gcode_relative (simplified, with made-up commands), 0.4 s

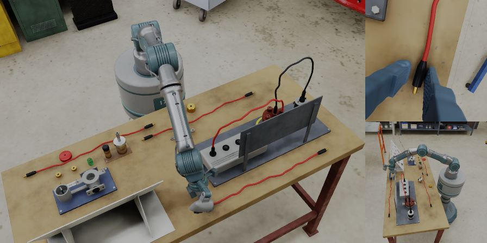R 770 -200 15, 24 12 -96, 96 -19 21, 25. Base. Camera 1316 -594 1212, -59 34 -73, 55 83 -6

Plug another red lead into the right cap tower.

G91 G1 X0.0 Y0.0 Z0.0 A0.0 B0.0 C0.0 S0.0
